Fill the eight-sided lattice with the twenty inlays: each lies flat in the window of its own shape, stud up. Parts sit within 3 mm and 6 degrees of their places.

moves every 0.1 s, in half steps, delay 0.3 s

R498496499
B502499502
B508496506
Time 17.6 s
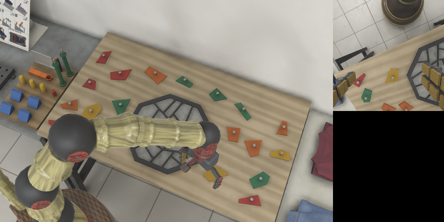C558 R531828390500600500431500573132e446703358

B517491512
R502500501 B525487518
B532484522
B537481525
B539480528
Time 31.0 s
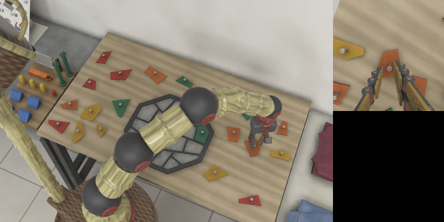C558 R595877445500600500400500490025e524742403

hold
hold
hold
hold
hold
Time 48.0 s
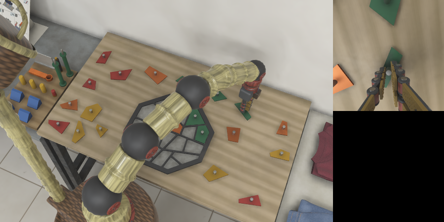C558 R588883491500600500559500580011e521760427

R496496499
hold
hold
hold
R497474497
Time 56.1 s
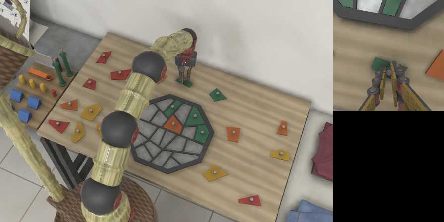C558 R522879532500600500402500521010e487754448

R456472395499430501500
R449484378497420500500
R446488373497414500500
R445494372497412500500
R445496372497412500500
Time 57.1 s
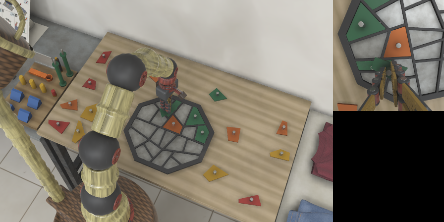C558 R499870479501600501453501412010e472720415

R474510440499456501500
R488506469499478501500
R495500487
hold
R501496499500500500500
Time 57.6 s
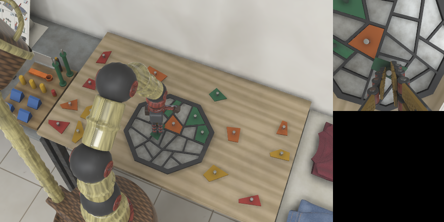C558 R491873459500600501498501400010e468716405

hold
hold
R501512496500498500500
R501528496500496500500
R501532496
R500522497
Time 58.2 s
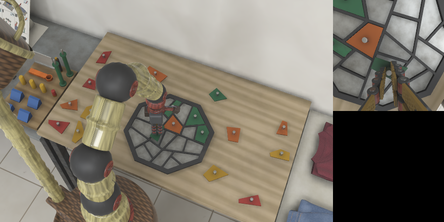C558 R491873459500600500498500400010e469716406

R500512497
R498508496
R500504497
hold
hold
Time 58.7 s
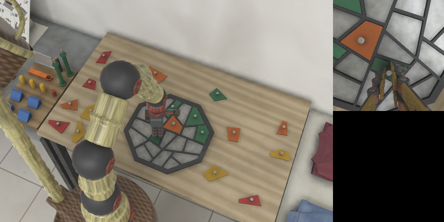C558 R491880459500600500500500400010e470720410

hold
R500498497500500500514
hold
hold
hold
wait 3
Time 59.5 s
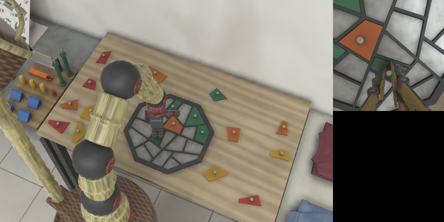C558 R491881459500600500500500400013e471720410

hold
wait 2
R500472497
R499448499
R479450508
R452470516
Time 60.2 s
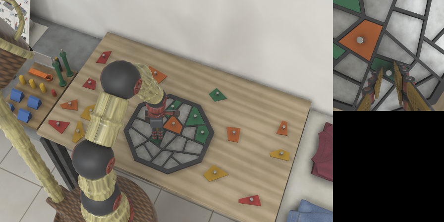C558 R491881459500600500500500400024e470719409

R419486531
R397490543500502500500
R380492549
R374494549501502501500
R371494549
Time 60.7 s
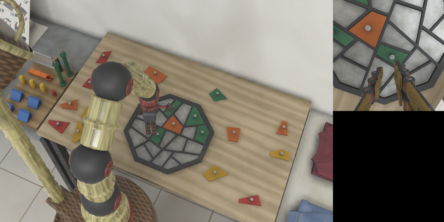C558 R479872464500600500500500400024e461716408

R371496549502502504500
R370496551502502504500
R371498549500504503500
R370496551
R370496551
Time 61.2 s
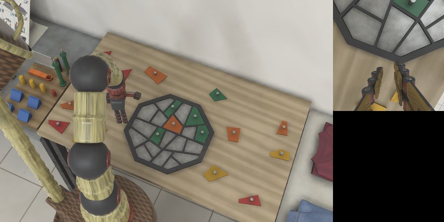C558 R446872477501600500498500400024e446718415

R370498551503502503500
R374502549
R378504548502502504500
R390510545500502503500
R413512534
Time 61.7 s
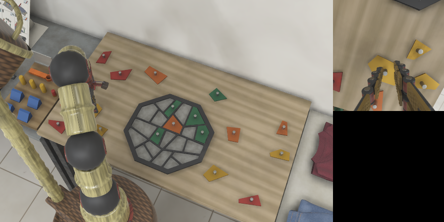C558 R413872490501600500495500400024e430724423

R440512523
R471504511
hold
R500496497
hold
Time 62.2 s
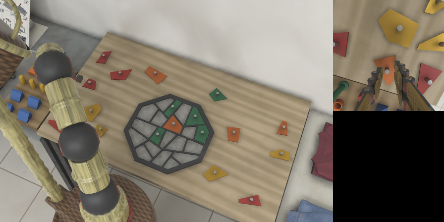C558 R390875499501600499495499400024e419732430

R499502499
R499520499
R501536499500500500475
R503534497
R501518499
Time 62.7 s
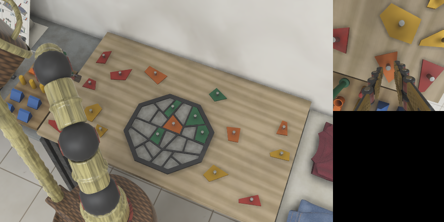C558 R389876500500600500495500400024e419733430

Re493502513
hold
hold
R500496497
hold
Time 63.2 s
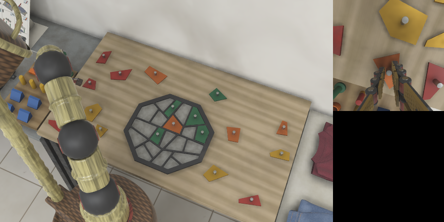C558 R390882500500600500494500400011e418735433

hold
hold
hold
R501494496
hold
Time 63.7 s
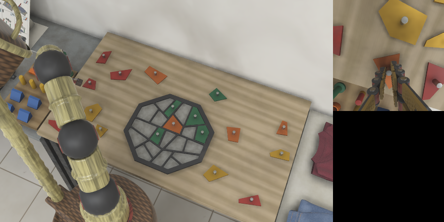C558 R390882500500600500494500400010e418735433

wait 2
R500474497
R504454498501504501500
R525444499501518501500
R555452494500536500500
R588464497500558500500
R612474498500576500500
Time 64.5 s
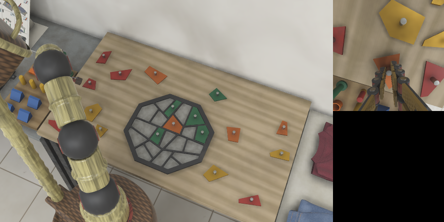C558 R390877500500600501492501400010e420731430

R630486499499588499500
R636490499499592499500
R637494497499594499500
R637494497501596499500
R637496497501596499500
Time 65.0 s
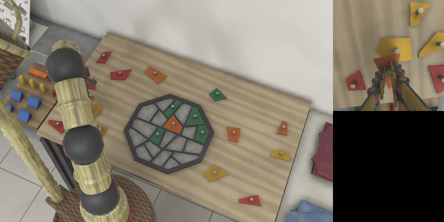C558 R417870500499600500436500423010e435725427

R637496497500594497500
R640496497499594499500
R639496498499594499500
R639496498501596499500
R639498498500594497500
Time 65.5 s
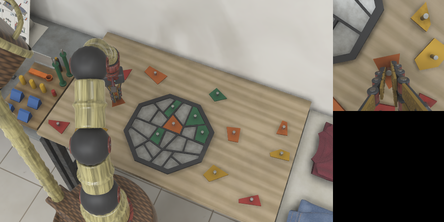C558 R452870500499600500400499497010e453724427

R632502497500590497500
R619508499500582497500
R593510500501564499500
R565510498501544499500
R534504496500524497500
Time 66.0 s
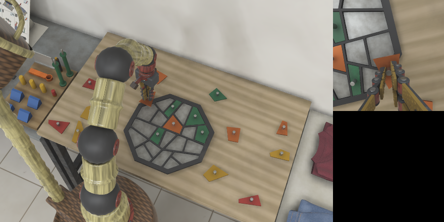C558 R487871500499600500431500572010e469727428

hold
hold
R499496499
hold
hold
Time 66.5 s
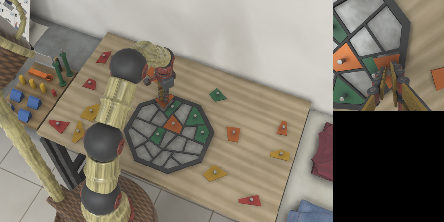C558 R499873500500600500454500589010e473729429

R501496499
R501496499
hold
hold
R500496497
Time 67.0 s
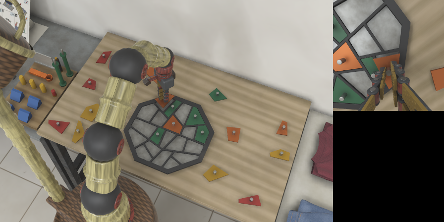C558 R499874501500600500453500588010e474730429

hold
R500506497
R500522497
R500530497
R500526497
R500516497
R500510497
R500504497
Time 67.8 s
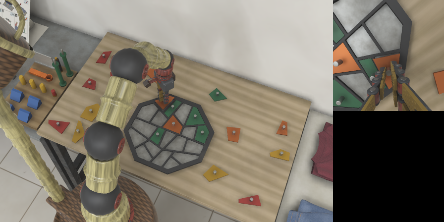C558 R499879501500600500453500588010e474733432

hold
hold
R500500497500500500514
hold
hold
hold
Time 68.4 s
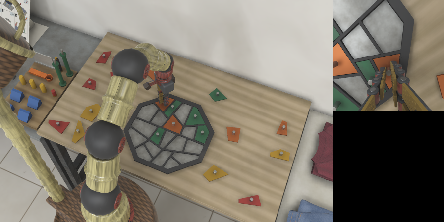C558 R499881501500600500453500588010e475734433

hold
hold
hold
hold
hold
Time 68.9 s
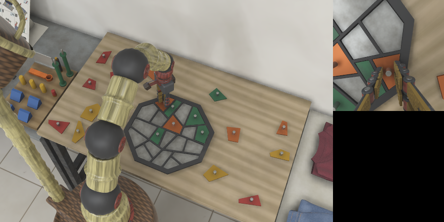C558 R498882501500600500453500588024e475734433

hold
R501468499
R500444500
R496444519503502500500
R488470539500504500500
R481486570500506500500
R476492593500508500500
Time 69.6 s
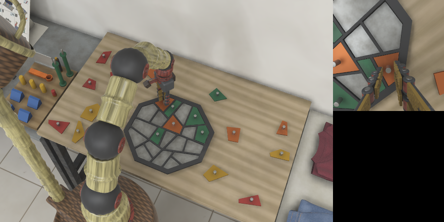C558 R498875501500600500453500589024e473730430

R472494606500508500500
R471498607500508500500
R472502603503510500500
R475506591503508500500
R482508571503506500500
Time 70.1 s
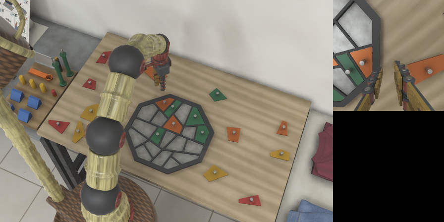C558 R493873523500600499459501591024e471741443

R486510550503504500500
R494506524
hold
hold
hold
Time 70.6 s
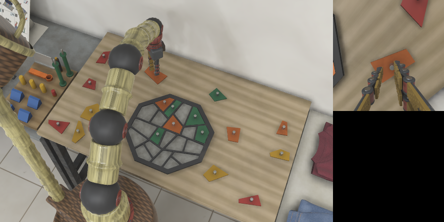C558 R487876543500600499464501593024e468753453

hold
hold
R501518499
R501534499500500500475
R501536496
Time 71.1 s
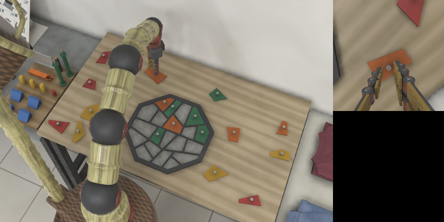C558 R487876543500600500464500593024e469752453

R500516497
R500502497
hold
hold
hold
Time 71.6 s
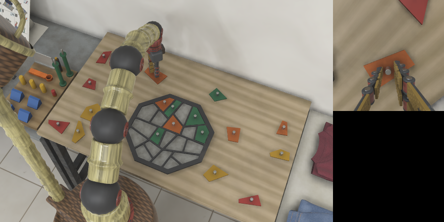C558 R487883543500600500464500593024e469756455

hold
hold
hold
R500474497
R498454493
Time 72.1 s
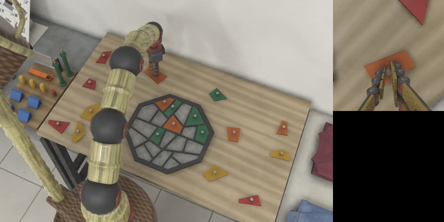C558 R487883543500600500464500593011e469756455

R496442475
R493448446500498500500
R487458417500494500500
R484470394499492501500
R482482379499492501500
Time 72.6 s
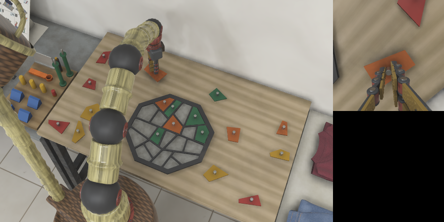C558 R487875540501600500464500593011e468747449

R482488373499492501500
R480492372497490500500
R479496370497490500500
R478498372497490500500
R479500373499490501500
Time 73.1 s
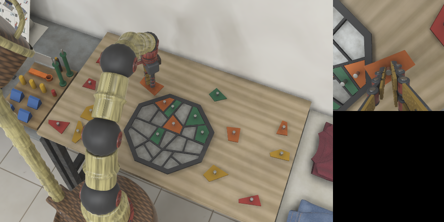C558 R483870512500600501458499591011e465729431

R482504379499492501500
R484508389497494500500
R486510413497494500500
R490510438
R496504469
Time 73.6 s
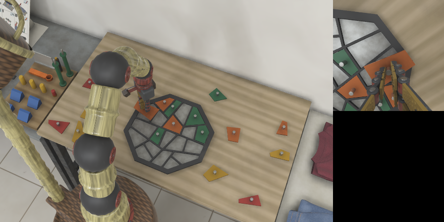C558 R477871480500600501450499587011e462718414

R500500489
hold
R500496497500498500500
hold
hold
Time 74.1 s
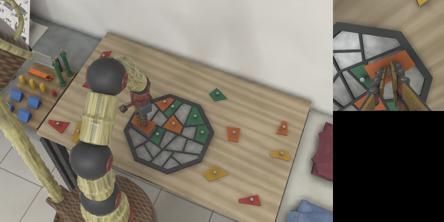C558 R476874469500600500449500586011e462717411

hold
hold
R501512499500502500500
R501528499
R500530497500502500500
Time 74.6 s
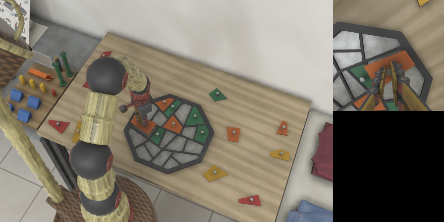C558 R476874469500600500448500585011e462717411

R501518499
R500512497
R500508497
R500502497
hold
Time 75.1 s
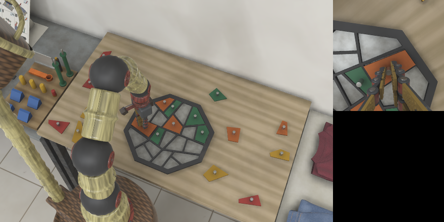C558 R476880469500600500449500586011e463721416

hold
R500500497500500500514
hold
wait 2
Re505496513
hold
